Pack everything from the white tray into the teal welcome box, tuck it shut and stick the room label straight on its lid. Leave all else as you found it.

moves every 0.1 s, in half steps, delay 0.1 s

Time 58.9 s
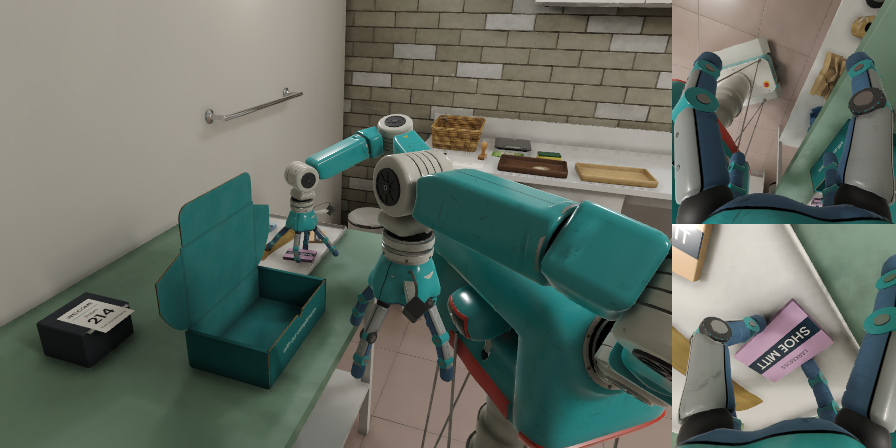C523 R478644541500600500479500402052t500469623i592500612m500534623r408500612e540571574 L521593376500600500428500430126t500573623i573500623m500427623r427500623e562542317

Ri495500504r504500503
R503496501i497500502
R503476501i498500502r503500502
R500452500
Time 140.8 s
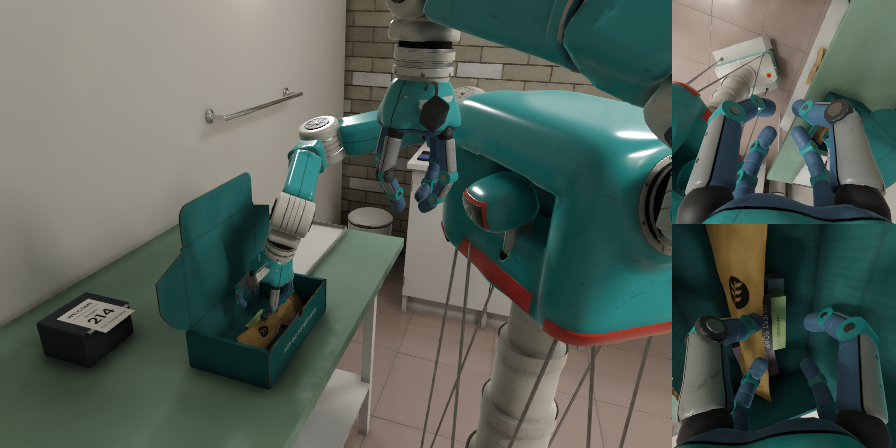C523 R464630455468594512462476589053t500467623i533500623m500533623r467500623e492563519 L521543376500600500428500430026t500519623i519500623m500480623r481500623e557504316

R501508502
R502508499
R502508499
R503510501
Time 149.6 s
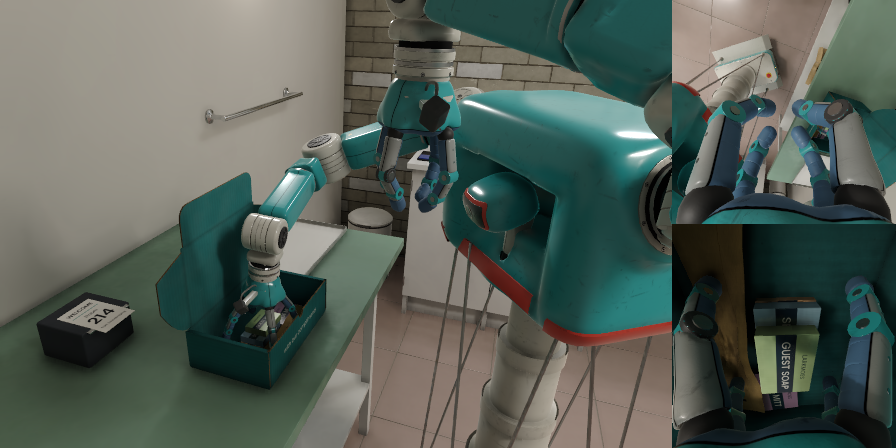C523 R465643452494600502457495590126t500427623i573500623m500573623r426500623e495572516 L521543376500600500428500430026t500519623i519500623m500480623r481500623e557504316

hold
hold
hold
R500472500
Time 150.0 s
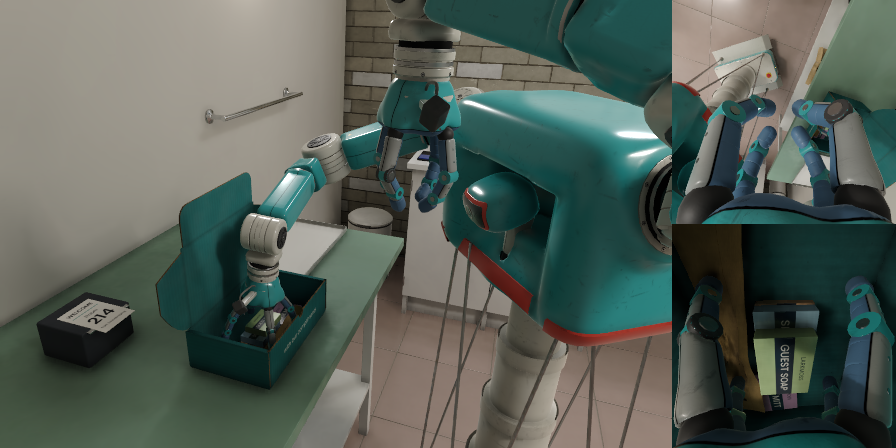C523 R464643451494600502457495590126t500427624i573500623m500573623r427500623e495572516 L521543376500600500428500430026t500519623i519500623m500480623r481500623e557504316

R500444500
R502424499t500500499
R504416500r499500500
R508406499
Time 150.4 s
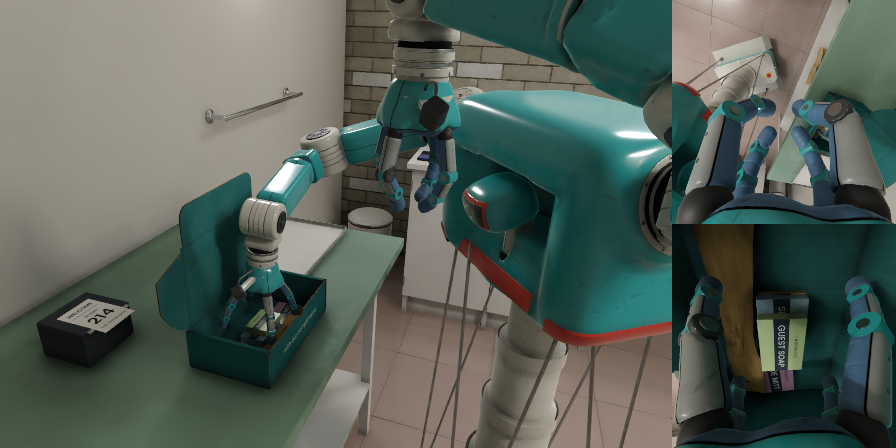C523 R464633451493600502457495590126t500427624i573500623m500573623r428500624e493567517 L521543376500600500428500430026t500519623i519500623m500480623r481500623e557504316

R512400497e489444511
R514396497e490444506
R514398498e493452503
R513418499e496464500
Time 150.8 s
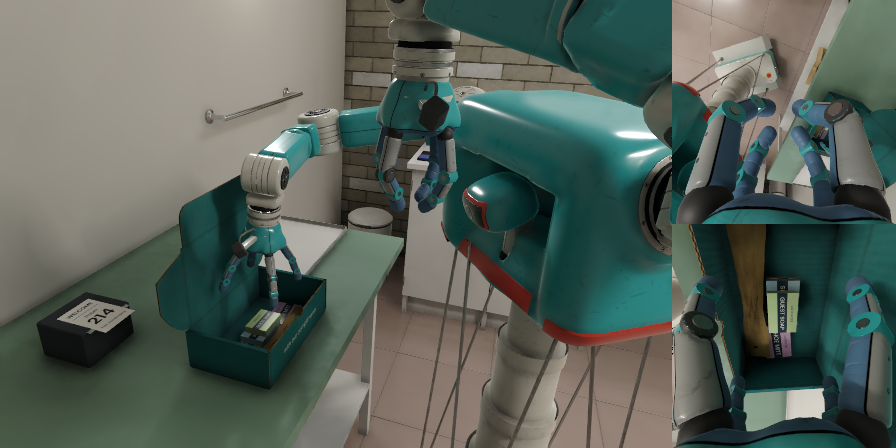C523 R466611451493600502457495590126t500427623i573500623m500573623r427500623e491556519 L521543376500600500428500430026t500519623i519500623m500480623r481500623e557504316

R510442498e497474497
R506470500e498482501
R503490501e499496498
Re499500498
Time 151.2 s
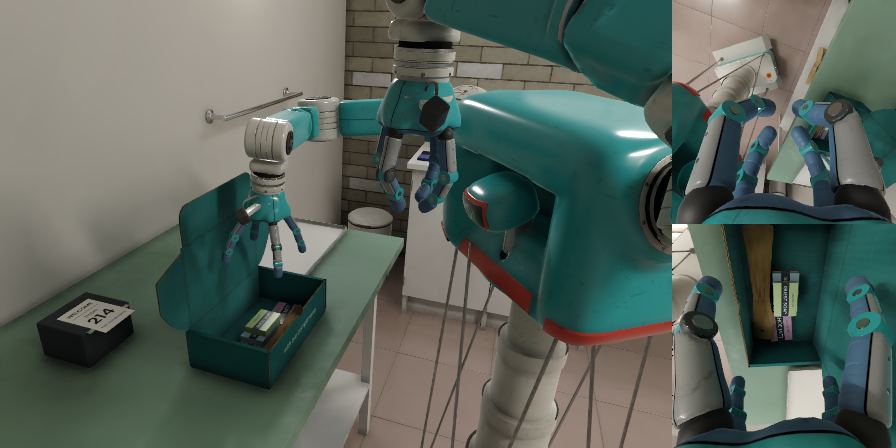C523 R468598451493600503457495590126t500427623i573500623m500573623r427500623e490550520 L521543376500600500428500430026t500519623i519500623m500480623r481500623e557504316

hold
hold
R507494501502482499500 L503504501
R512496504502462499500 L503512501
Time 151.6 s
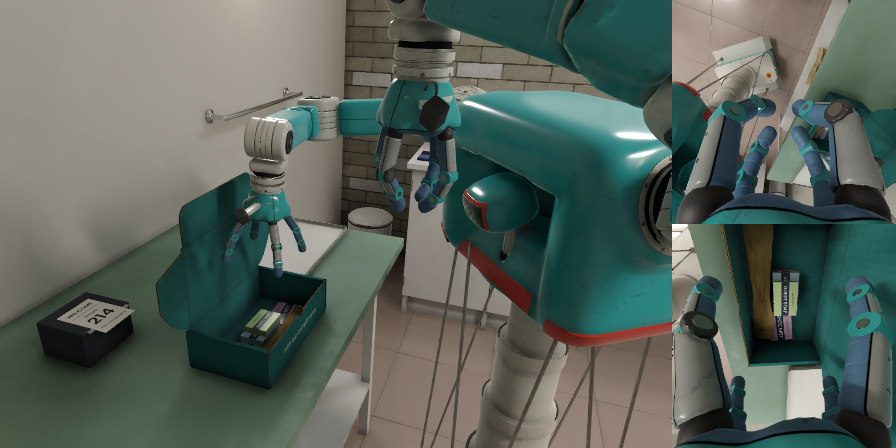C523 R468599451493600503457495590126t500427623i573500623m500573623r427500623e490549520 L521543376500600500428500430026t500519623i519500623m500480623r481500623e557504316

R517496504503448497500 L502516499
R521496504503440497500 L502520499
R521494504504436499500 L503524501
R521494504503434497500 L503528501
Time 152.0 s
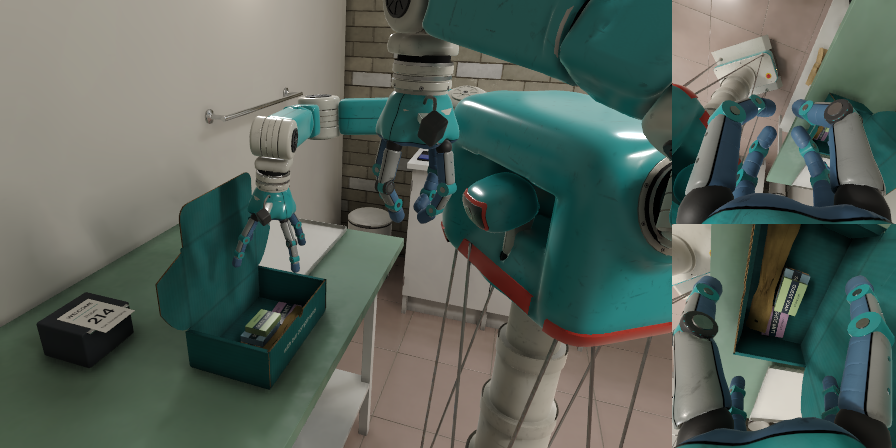C523 R471598452494600502428494569126t500427623i573500623m500573623r427500623e491549521 L521547376500600500428500430026t500519623i519500623m500480623r481500623e557506315

R522494506503434497500 L501530502
R522494506503434497500 L501532502
R521494504504434499500 L502534499
R521494504504434499500 L502536499
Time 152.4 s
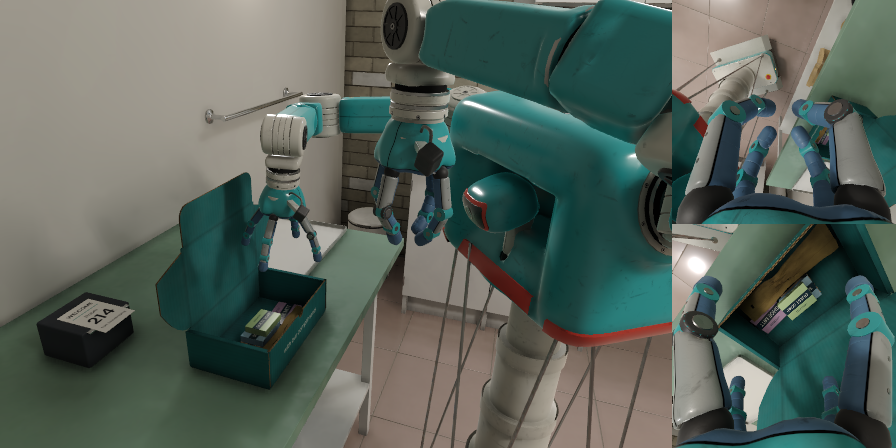C523 R476597453495600502402495519126t500427623i573500623m500573623r427500623e491548524 L521555377500600500428500430026t500519623i519500623m500480623r481500623e556510313

R521494504503436497500 L502534499
R521494504503436497500 L503534501
R522496506501434497500e502490506 L501534502
R522496506502434499500 L501534502
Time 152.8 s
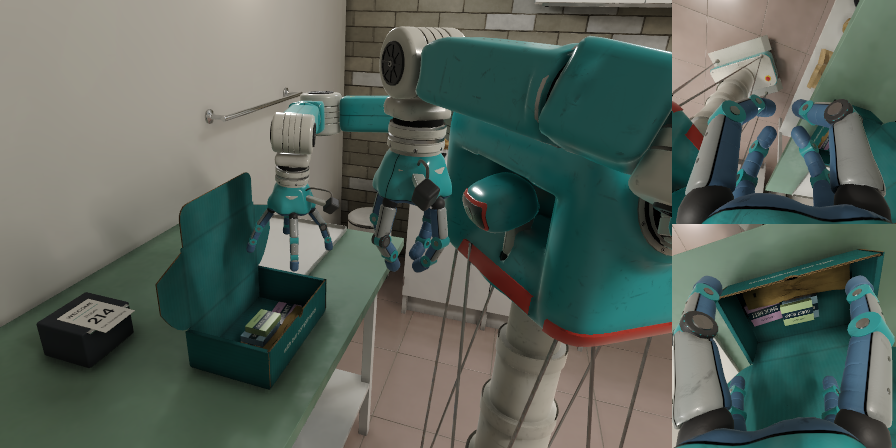C523 R480597454496600502403497475126t500427623i573500623m500573623r427500623e492548525 L521563376500600500428500430026t500519623i519500623m500480623r481500623e555513313

R521494504502434499500 L502534499
R521494504503434497500 L502536499
R521494504503434497500 L500534500
R522494506502436499500 L501534502
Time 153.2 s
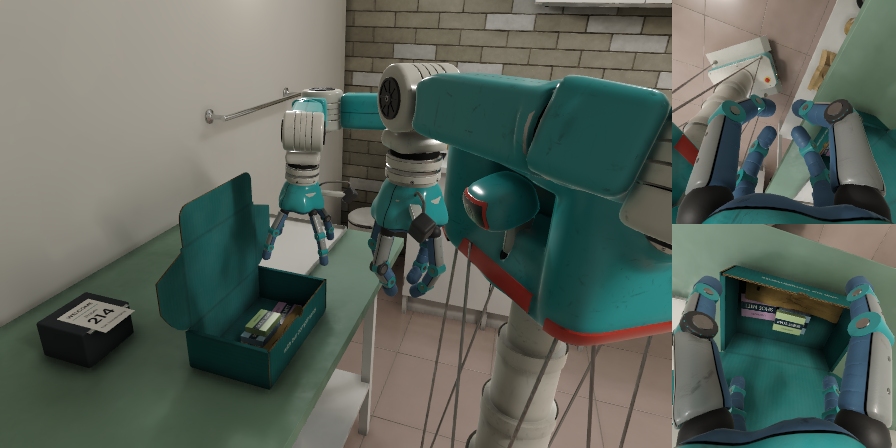C523 R485596455497600501432499427126t500427623i573500623m500573623r427500623e492546527 L520572376500600500428500430026t500519623i519500623m500480623r481500623e553518312

R522496506502436499500 L503534501
R523496504501434497500 L502534499
R521494504501434497500 L502534499
R521494504501434497500 L503534501
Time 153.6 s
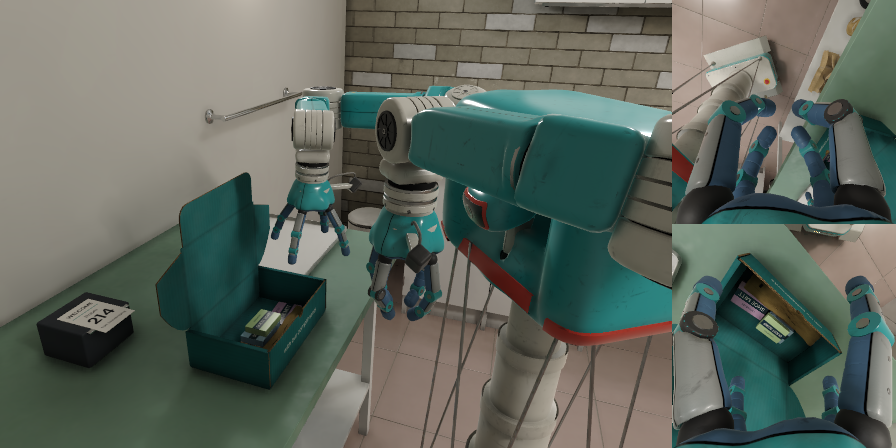C523 R489596456498600501469500405126t500427623i573500623m500573623r427500623e492546528 L520579376500600500428500430026t500519623i519500623m500480623r481500623e552521311

R521494504502436499500 L503532501
R522494506502436499500 L500530500
R522494506501434497500 L500528500
R521494504499434498500 L503524501
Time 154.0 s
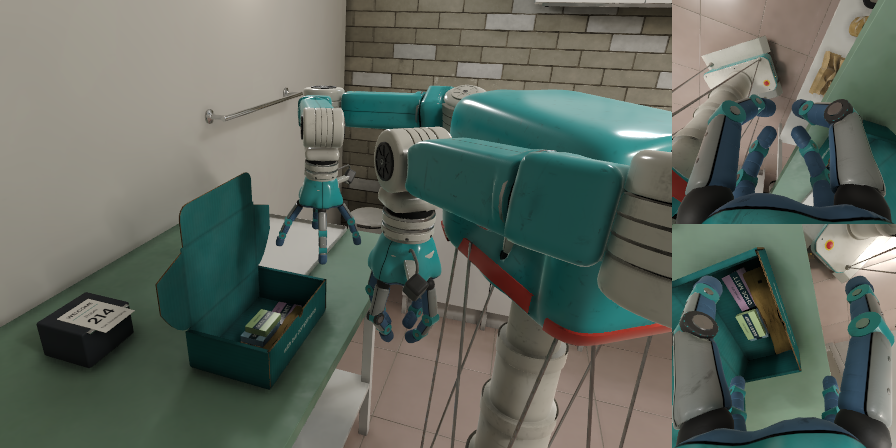C523 R494595457499600501525501403126t500427623i573500623m500573623r427500623e493545530 L520588376500600500428500430026t500519623i519500623m500480623r481500623e551526311

R521494504500436500500 L503520501
R521496504502438499500 L502516499e498506501
R517496504501448497500 L502512499e500500500
R512496504499464498500 L500508500
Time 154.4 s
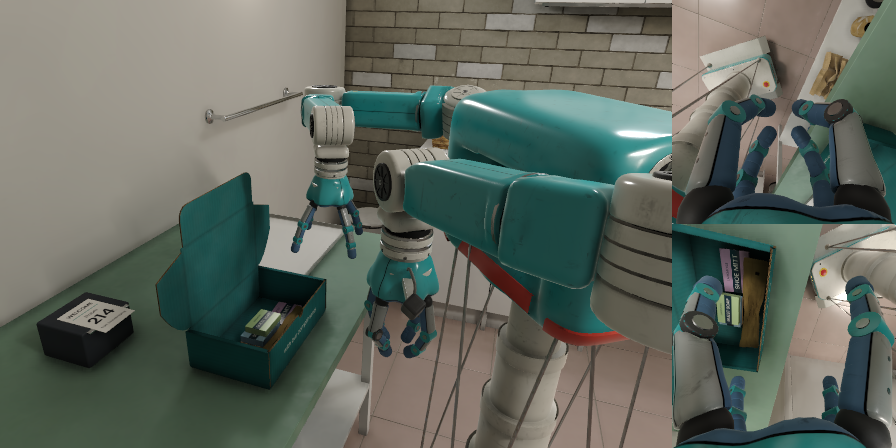C523 R498594458499600500563501423126t500427623i573500623m500573623r427500623e493545530 L520592376500600500428500430026t500519623i519500623m500480623r481500623e550528311

R507496501500482500500
R503496501500494500500
R502498499
hold
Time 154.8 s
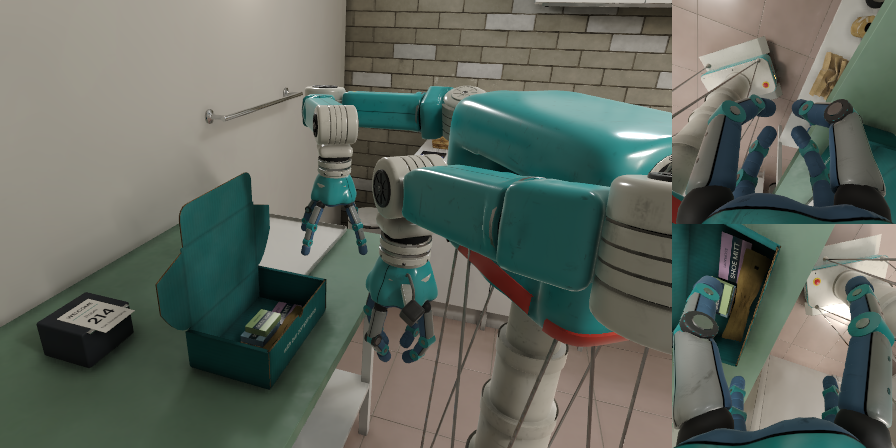C523 R499594459500600500576500435126t500427623i573500623m500573623r427500623e493545531 L520593376500600500428500430026t500519623i519500623m500480623r481500623e550528311

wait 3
R503498501
hold
hold
B500500499
B501500492
B503500478
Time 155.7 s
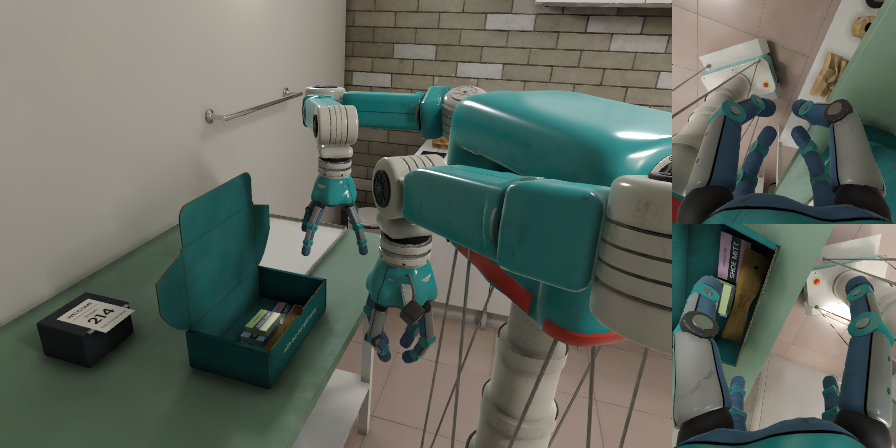C523 R500594459500600500576500435126t500427623i573500623m500573623r427500623e494545531 L520593376500600500428500430026t500519623i519500623m500480623r481500623e549528311

B506499462
B508498450
R499500503 B509497441
L499498503 B510495435
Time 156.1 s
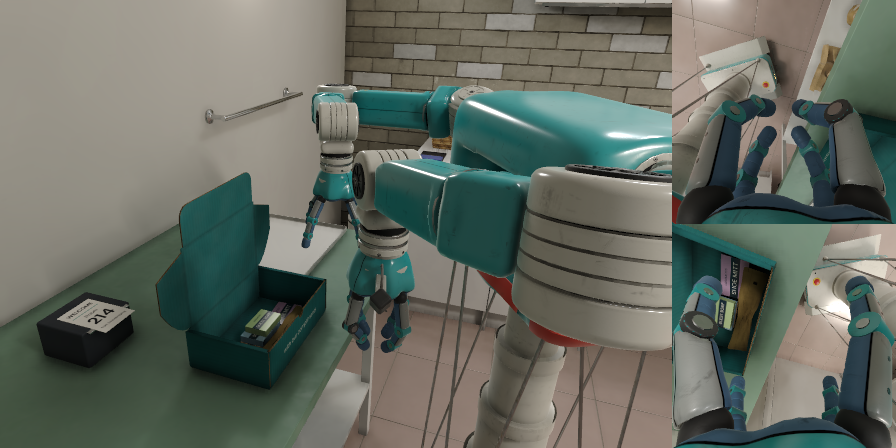C523 R500594469500600500567500426126t500427623i573500623m500573623r427500623e506545543 L511593384500600500420500440026t500519623i519500623m500480623r481500623e528528317

L501498502 B511493436
B511490442
B511488450
B509486462
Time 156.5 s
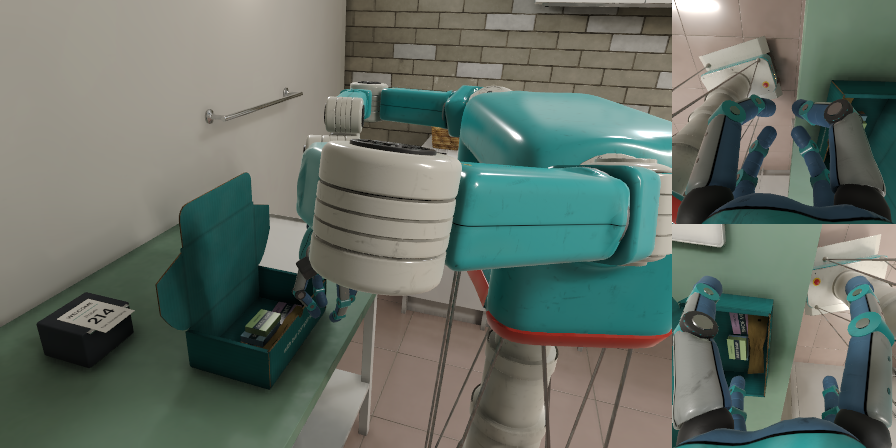C523 R504594485500600500550500414126t500427623i573500623m500573623r427500623e522545555 L497593400500600500409500458026t500519623i519500623m500480623r481500623e503528329

B506484475
B502482488
B499481497
hold
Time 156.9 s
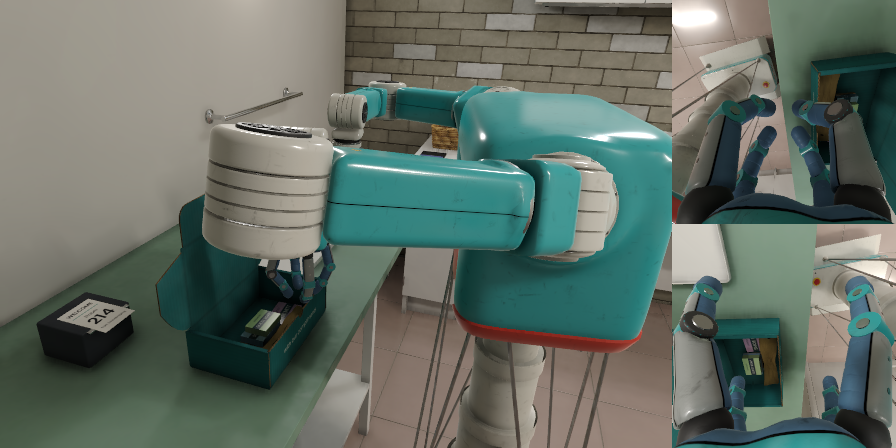C523 R505595494500600500540500408126t500427623i573500623m500573623r427500623e532545561 L488594411500600500405500469026t500519623i519500623m500480623r481500623e487528339

R502496499 L504496499
L502498499
hold
hold
